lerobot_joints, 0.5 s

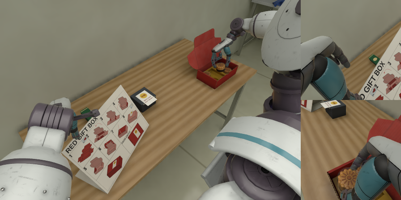R joints 95 88 -95 85 129 -66 -46, 509 -609 924, -39 23 -89, 77 61 -18, 33, tips 22 21 153, 21 93 154, 9 56 78. L joints 108 88 -82 131 68 -54 36, 593 355 1145, 17 -4 -98, -95 25 -17, 50, tips 21 -10 153, 21 -106 155, 9 -54 92. Torso joints 498. Base. Camera 87 441 1697, 50 -47 -72, -71 -70 -4
{"right_j1.pos": 95.0, "right_j2.pos": 87.6, "right_j3.pos": -95.1, "right_j4.pos": 84.8, "right_j5.pos": 128.8, "right_j6.pos": -65.9, "right_j7.pos": -45.6, "right_grip.pos": 28, "right_thumb_x.pos": 22.1, "right_thumb_y.pos": 21.2, "right_thumb_z.pos": 152.9, "right_index_x.pos": 21.5, "right_index_y.pos": 93.5, "right_index_z.pos": 154.5, "right_middle_x.pos": 8.6, "right_middle_y.pos": 56.2, "right_middle_z.pos": 78.1, "left_j1.pos": 107.7, "left_j2.pos": 87.8, "left_j3.pos": -81.7, "left_j4.pos": 130.8, "left_j5.pos": 68.1, "left_j6.pos": -53.7, "left_j7.pos": 35.7, "left_grip.pos": 42, "left_thumb_x.pos": 21.4, "left_thumb_y.pos": -10.1, "left_thumb_z.pos": 153.3, "left_index_x.pos": 21.2, "left_index_y.pos": -105.8, "left_index_z.pos": 154.7, "left_middle_x.pos": 8.8, "left_middle_y.pos": -54.4, "left_middle_z.pos": 92.4, "t1.pos": 498.2, "forward.pos": 0.0, "left.pos": 0.0, "turn_left.pos": 0.0}

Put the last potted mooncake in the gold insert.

{"right_j1.pos": 88.7, "right_j2.pos": 82.9, "right_j3.pos": -96.6, "right_j4.pos": 82.4, "right_j5.pos": 130.9, "right_j6.pos": -59.8, "right_j7.pos": -50.4, "right_grip.pos": 15, "right_thumb_x.pos": 22.6, "right_thumb_y.pos": 34.1, "right_thumb_z.pos": 151.3, "right_index_x.pos": 23.6, "right_index_y.pos": 81.2, "right_index_z.pos": 152.6, "right_middle_x.pos": 8.6, "right_middle_y.pos": 56.2, "right_middle_z.pos": 78.1, "left_j1.pos": 107.7, "left_j2.pos": 87.9, "left_j3.pos": -81.7, "left_j4.pos": 130.8, "left_j5.pos": 68.1, "left_j6.pos": -53.7, "left_j7.pos": 35.7, "left_grip.pos": 42, "left_thumb_x.pos": 21.4, "left_thumb_y.pos": -10.5, "left_thumb_z.pos": 153.3, "left_index_x.pos": 21.2, "left_index_y.pos": -105.6, "left_index_z.pos": 154.7, "left_middle_x.pos": 8.8, "left_middle_y.pos": -54.8, "left_middle_z.pos": 91.7, "t1.pos": 498.0, "forward.pos": -0.1, "left.pos": -0.1, "turn_left.pos": 0.0}
